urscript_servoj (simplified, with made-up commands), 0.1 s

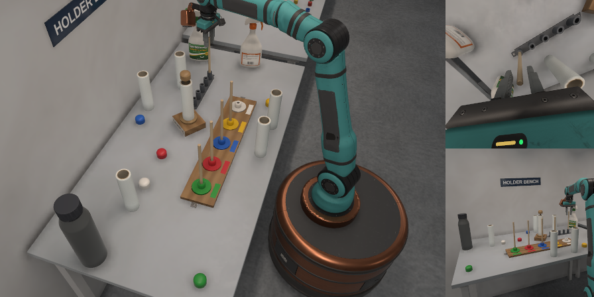R joints 28 15 82 0 83 -8, 719 -356 207, -1 0 -100, 35 94 0, 31. Base. Camera 304 1065 1145, 16 -65 -74, -97 -25 1
servoj([0.4953, 0.2594, 1.4278, 0.0004, 1.4564, -0.1349])
rq_move(183)
set_base([0.000, 0.000, 0.0000])

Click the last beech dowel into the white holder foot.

servoj([0.4945, 0.2583, 1.4423, 0.0007, 1.4414, -0.1342])
set_base([0.000, 0.000, 0.0001])
